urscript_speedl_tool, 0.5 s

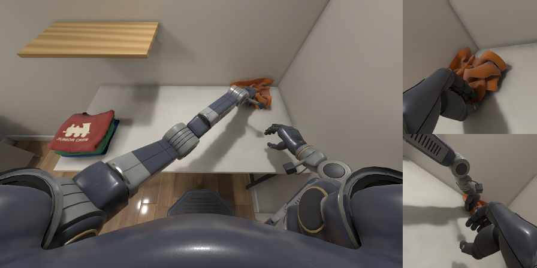R 282 493 263, -20 90 40, -12 -43 90, 31, tips 15 24 125, 21 69 125, 4 69 125, -12 70 122, -28 72 109. L 266 565 527, 23 96 18, -56 28 -78, 7, tips 15 -34 125, 21 -53 126, 4 -59 126, -13 -59 121, -28 -61 109. Base. Head 0 60. Camera 585, 0 87 50, 100 0 0

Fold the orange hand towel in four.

speedl(in_tool([0.000, 0.000, 0.000, 0.00, 0.00, 0.00]), a=5) # right
rq_move(173) # right
set_thumb([0.000, 0.000, 0.000]) # right
set_index([0.000, 0.000, 0.000]) # right
set_middle([0.000, 0.000, 0.000]) # right
set_ring([0.000, 0.000, 0.000]) # right
set_little([0.000, 0.000, 0.000]) # right
speedl(in_tool([0.000, 0.003, 0.000, 0.00, 0.00, 0.00]), a=5) # left
rq_move(255) # left
set_thumb([-0.001, -0.016, 0.001]) # left
set_index([0.000, 0.002, 0.000]) # left
set_middle([0.000, 0.000, 0.000]) # left
set_ring([0.000, 0.013, 0.000]) # left
set_little([0.000, 0.019, 0.000]) # left
set_base([0.000, 0.000, 0.000])
set_head([0.00, 0.00])
